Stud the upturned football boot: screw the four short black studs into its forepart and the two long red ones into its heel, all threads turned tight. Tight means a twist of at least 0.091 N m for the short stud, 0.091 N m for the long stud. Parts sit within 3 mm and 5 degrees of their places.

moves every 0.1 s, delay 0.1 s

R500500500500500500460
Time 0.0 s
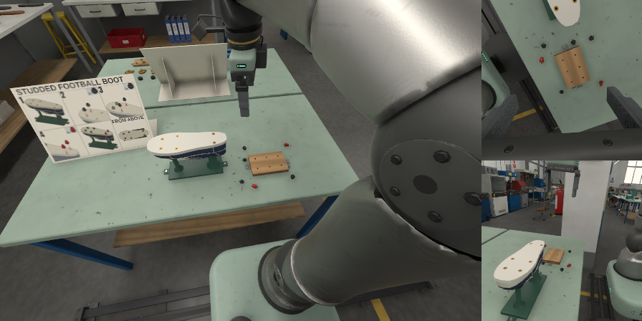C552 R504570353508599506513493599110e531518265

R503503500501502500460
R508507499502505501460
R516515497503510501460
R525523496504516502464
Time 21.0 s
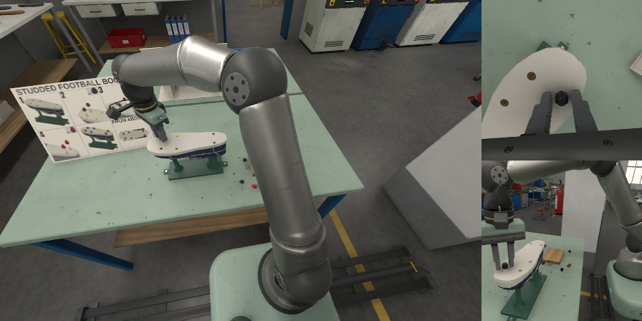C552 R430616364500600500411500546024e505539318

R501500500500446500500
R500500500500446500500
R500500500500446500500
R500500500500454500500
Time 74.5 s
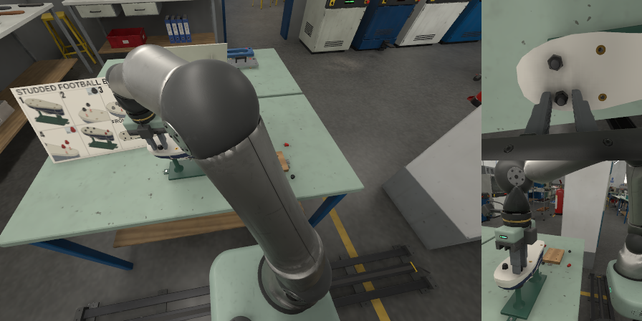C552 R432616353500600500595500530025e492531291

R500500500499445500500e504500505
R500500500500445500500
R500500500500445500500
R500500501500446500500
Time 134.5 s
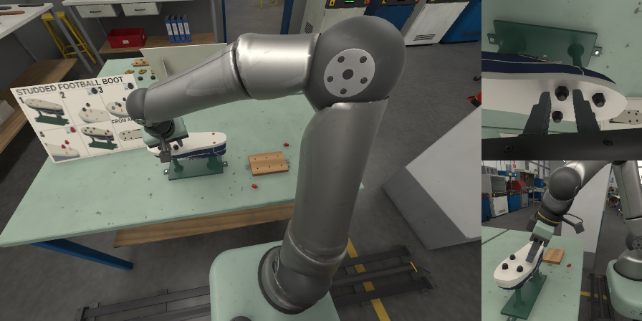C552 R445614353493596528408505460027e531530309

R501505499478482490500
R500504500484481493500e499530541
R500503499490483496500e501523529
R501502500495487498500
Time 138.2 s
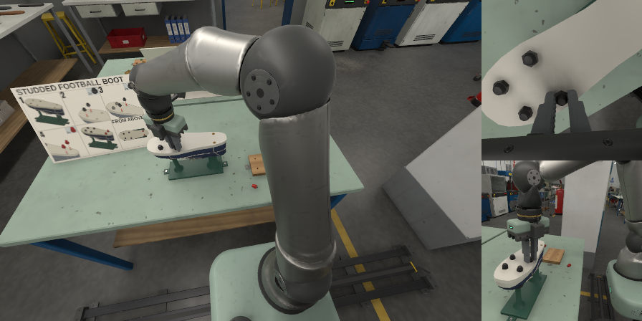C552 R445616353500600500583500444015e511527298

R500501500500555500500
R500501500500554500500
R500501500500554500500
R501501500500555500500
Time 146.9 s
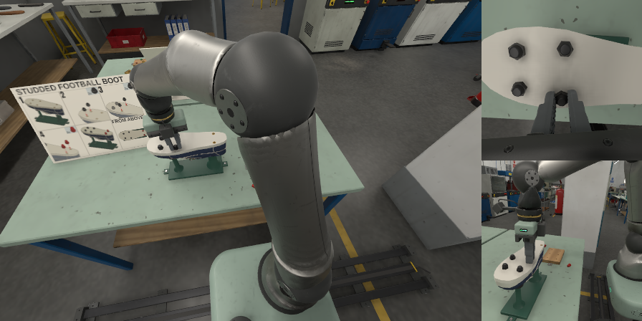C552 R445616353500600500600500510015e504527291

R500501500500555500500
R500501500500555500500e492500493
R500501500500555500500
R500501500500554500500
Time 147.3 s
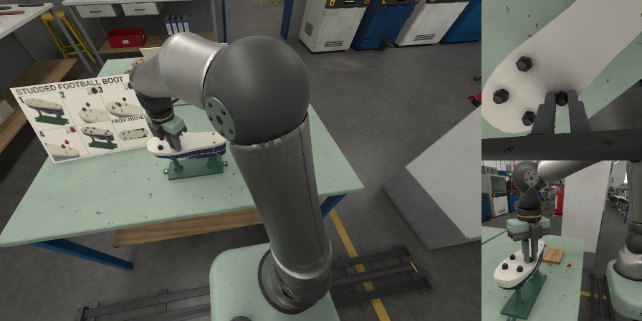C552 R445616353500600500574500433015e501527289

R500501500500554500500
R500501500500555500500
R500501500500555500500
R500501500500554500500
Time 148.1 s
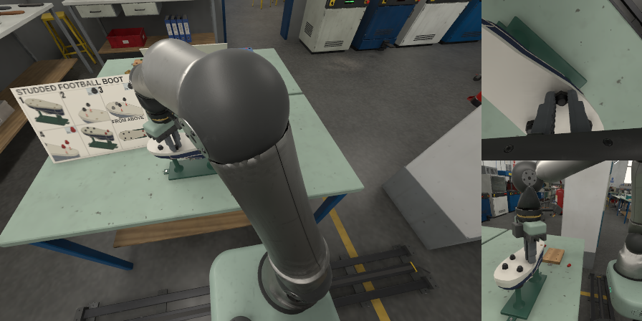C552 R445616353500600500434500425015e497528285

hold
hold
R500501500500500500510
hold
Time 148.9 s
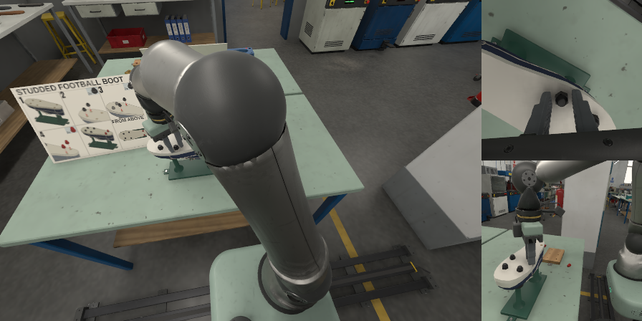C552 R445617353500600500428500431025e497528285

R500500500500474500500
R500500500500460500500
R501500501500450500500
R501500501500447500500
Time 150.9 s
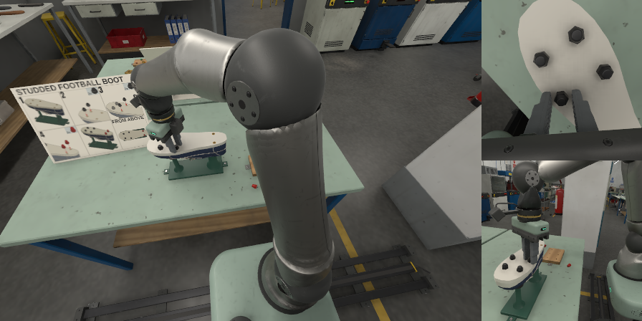C552 R445616353499600500514500599025e508527295

R499500499500446500500
R500500500500445500500
R500500500500445500500
R500500500500445500500
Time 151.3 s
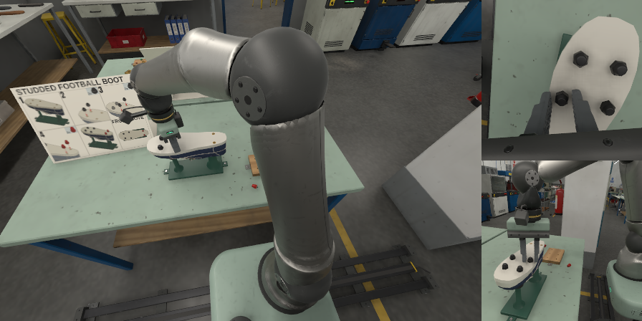C552 R445616353500600499436500577025e510527297

R501500500500445500500
R500500500500446500500
R500500500501446500500
R500500500500445500500
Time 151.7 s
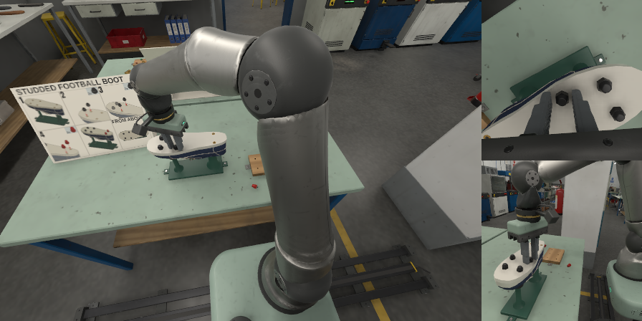C552 R445616353501600499400501505025e512528300

R500500500500448500500
R500501501500457500500
R500500500500468500500
R500500500500483500500
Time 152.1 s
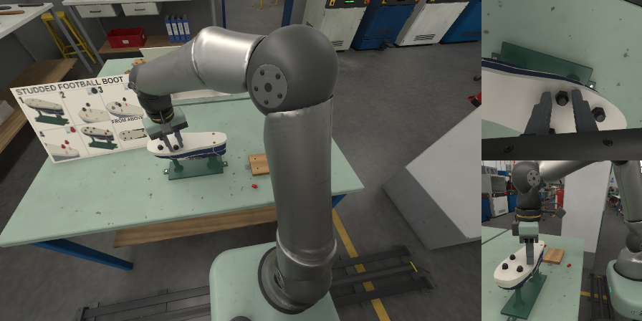C552 R445616353501600500421501438025e514528302

R500500500500495500500
hold
hold
R500500500500500500475
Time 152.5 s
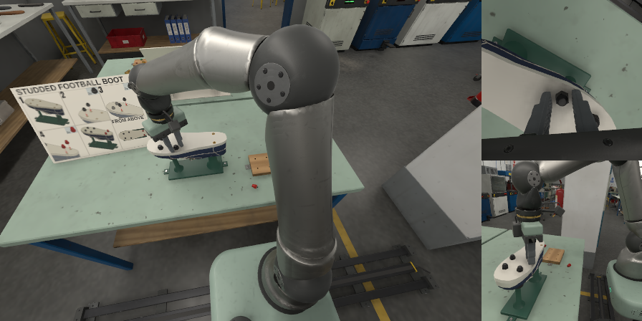C552 R445616353501600500428501431025e514528302

hold
hold
hold
R500500500500503500500
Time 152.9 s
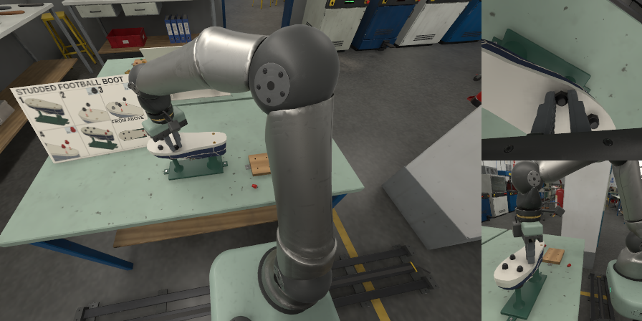C552 R445616353501600500428501431015e514528303

R500500500500513500500
R500500500500525500500
R500500500500539500500
R500500500500548500500
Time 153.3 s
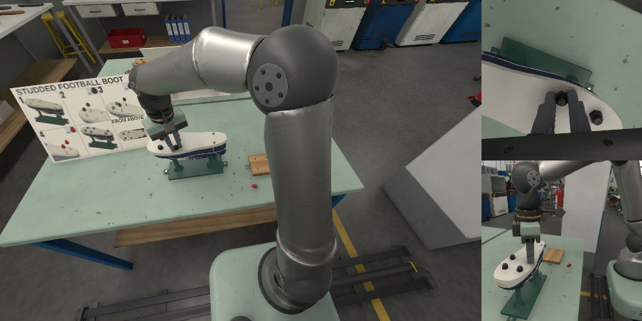C552 R445616353501600500411501454015e513528301

R500500500500552500500
R500500500500553500500
R500500500501553500500
R500500500500553500500
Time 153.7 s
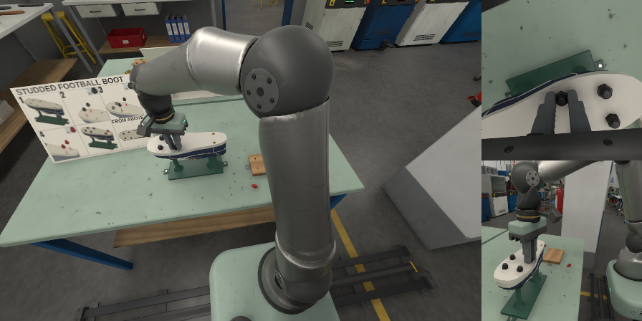C552 R445616353500600499405500530015e511527299

R500500500500553500500
R500500500500553500500
R500500500500553500500
R500500500500553500500
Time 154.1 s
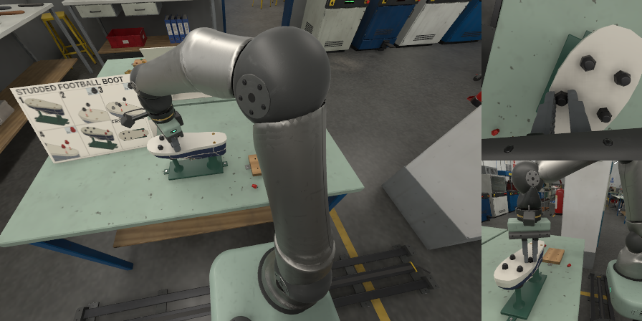C552 R445616353500600500456500590015e509527296

R500500500500553500500
R500500500500553500500
R500500500500553500500
R500500500500552500500
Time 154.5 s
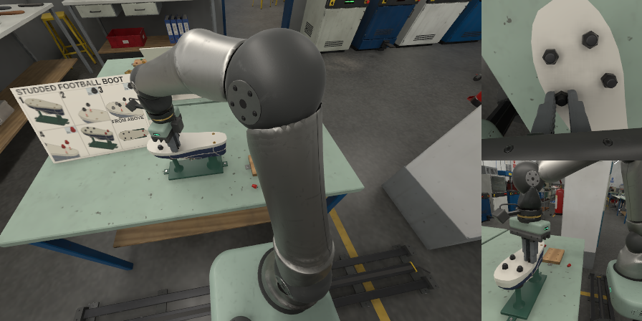C552 R445617353499600500535500594015e507527294

R500500500499553500500
R500500500499553500500
R500500500500553500500
R500500500500553500500
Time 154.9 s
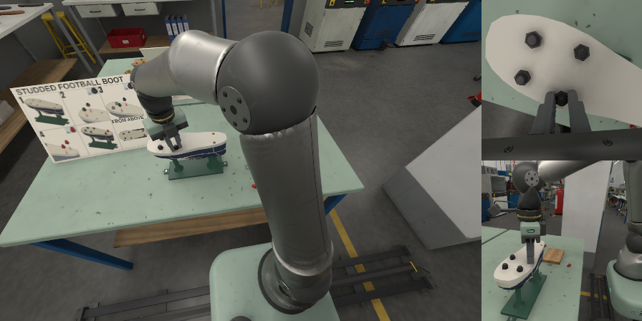C552 R445617353500600500592500540015e505527292

R500500500500553500500
R500500500500553500500e493500493
R500500500500553500500
R500500500500553500500
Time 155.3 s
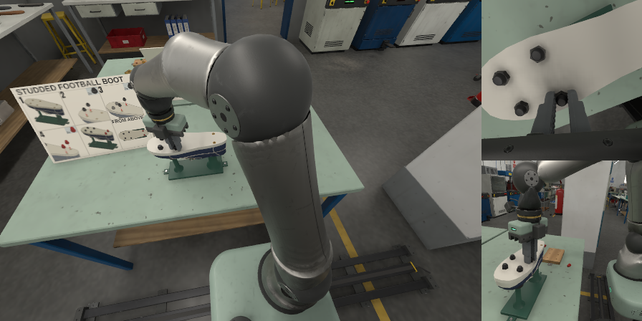C552 R445617353500600500592500461015e502527290

R500501500500553500500
R500501500500553500500
R500501500500553500500
R500501500500553500500
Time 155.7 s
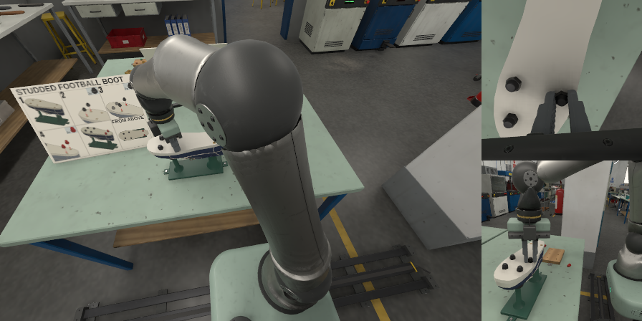C552 R445617353500600500535500406015e500527288

R500501500500553500500
R500501500500551500500
R500501500500543500500
R500501500500534500500
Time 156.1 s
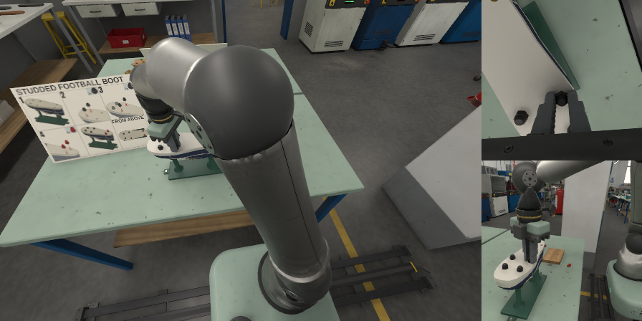C552 R445617353500600500460500409015e498527286

R500501500500525500500
R500501500500518499500
R500500500500513500500e495501496
R500500500500509500500
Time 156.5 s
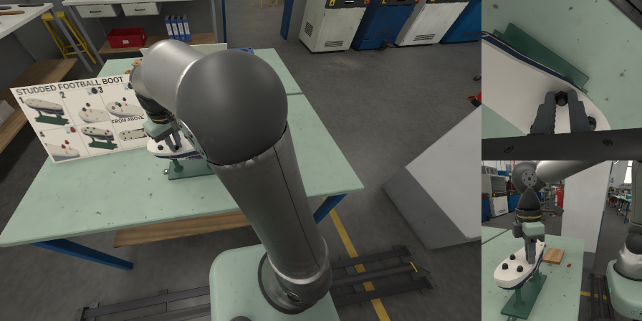C552 R445617353501600500431500428015e496528285

R501501500500507500500e493502495
R501501500500505500500
Re494501496
hold
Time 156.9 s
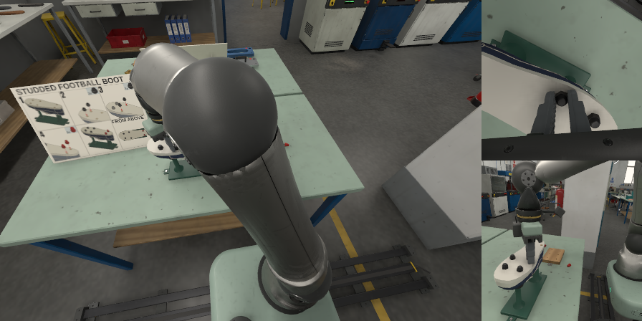C552 R445617353500600500425500434015e494528283

hold
hold
R500500500500502499500
R500500500500503500500e495502496
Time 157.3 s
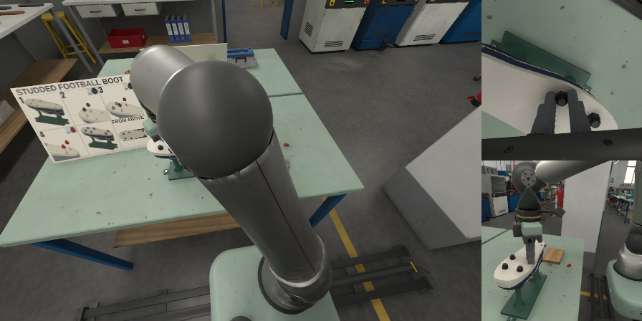C552 R445617353500600500424500435015e493528282

hold
hold
hold
R500500500500501500511
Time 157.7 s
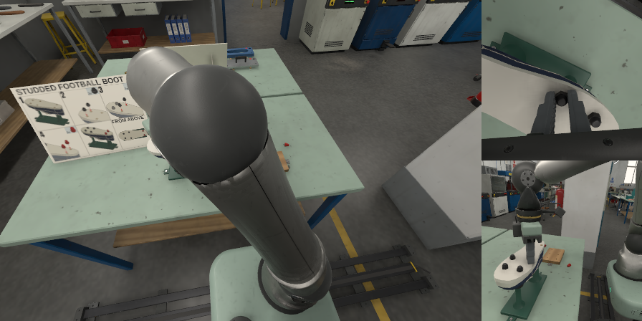C552 R445617353500600500423500436015e492529281

hold
hold
hold
R500497500
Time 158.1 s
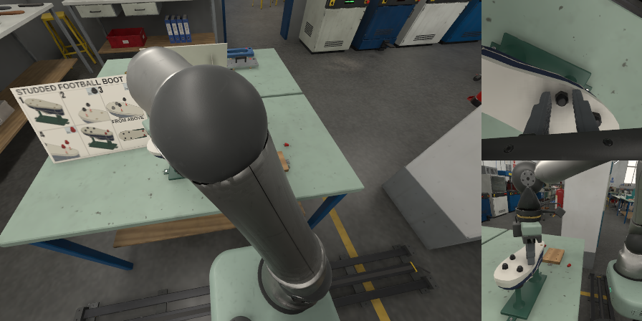C552 R445617353500600500423500436026e492529281

R500492500
R503486501501497500500
R509482503502492500500
R517481507503485500500
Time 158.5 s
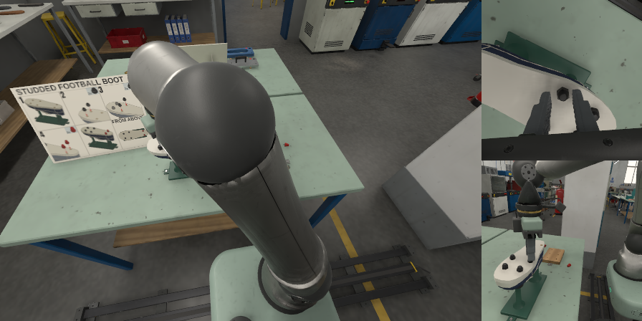C552 R447611353500600502426501432026e496527280

R526482510505476501500
R536486513508467501500
R544491516510461499500
R547495518511458497500
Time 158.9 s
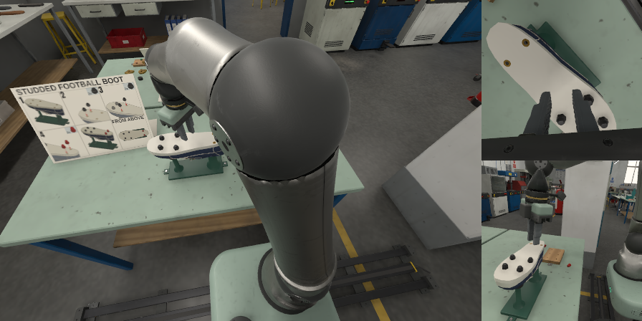C552 R462605359497599512465510407026e510522278

R548496518512456496500
R548496517512456495500
R547497517512457493500
R546501517511457492500
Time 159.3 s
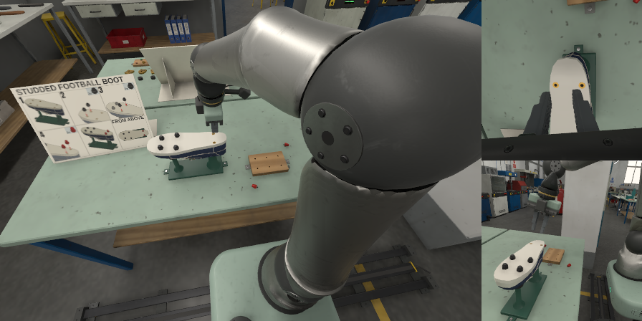C552 R483604367491596526530527409026e525519274

R545507517509458492500
R541513516507460491500
R536518514505462492500
R534521512503463493500
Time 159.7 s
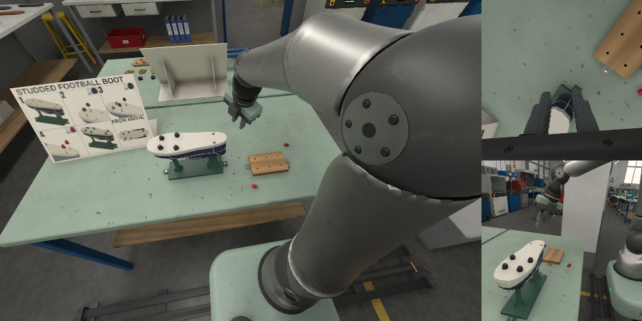C552 R501609373485594529580529447026e528519274

R533524512503464493500
R532524512503464493500
R531524512503464494500e482508529
R533525512503463495500
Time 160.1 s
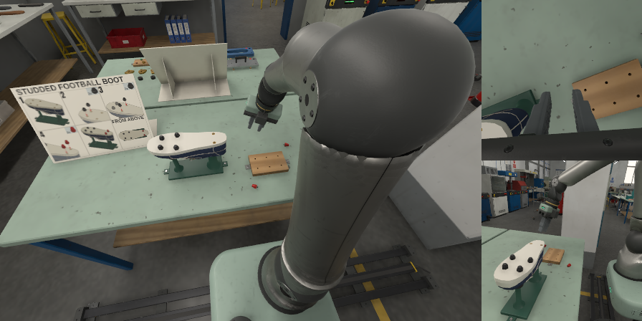C552 R516619378480595523598522497026e521521285

R534526512504462495500
R536528514505460496500
R538529514506457496500
R540530515507456497500
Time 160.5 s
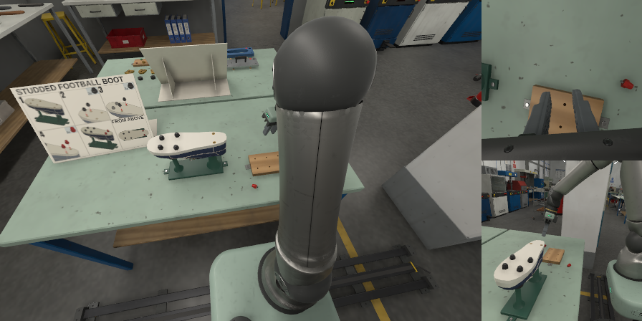C552 R531631384474595516582514555026e521527303

R540530515508456498500
R537529514508459499500
R532525511508464500500
R523518508506473500500e516516523
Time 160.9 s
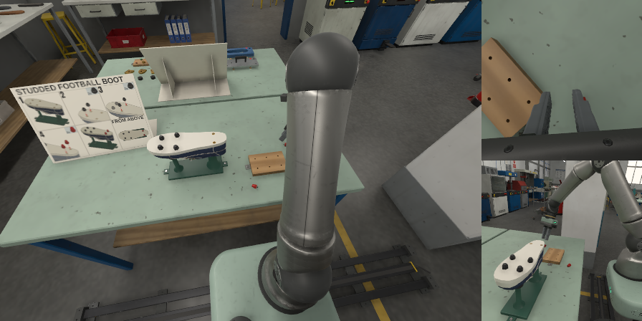C552 R549645390467594507531503595026e531537320

R515511506504483500500e509511515
R507506503503491500500
hold
hold
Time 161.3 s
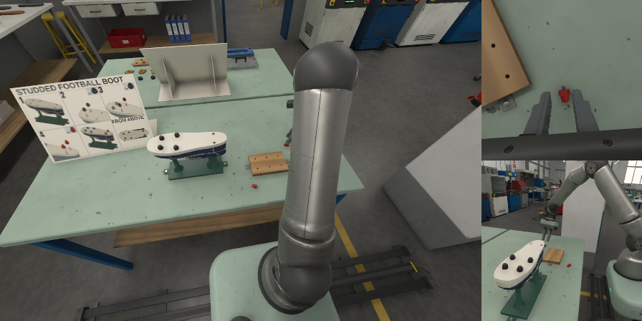C552 R552647392466594506519500598026e534540324

R500499500
hold
hold
R500504501500499500500
R501510501
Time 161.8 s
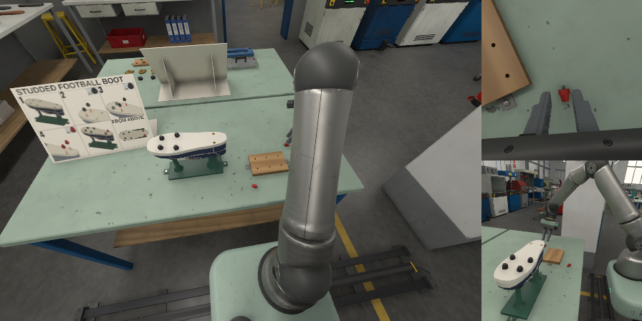C552 R552647392466594507519500598026e534540325

R501516502500498500500
R501519502500498500500
R501518501
R501514500
